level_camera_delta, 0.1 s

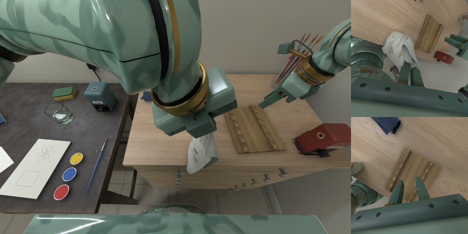R 297 318 287, -19 97 17, 71 1 71, 30. L 67 232 139, 44 89 14, 87 -46 18, 7. Base. Head 0 55. Camera 1281, 0 82 57, 100 0 0

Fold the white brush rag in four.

R500500500 L515506499500501501498 B500500500
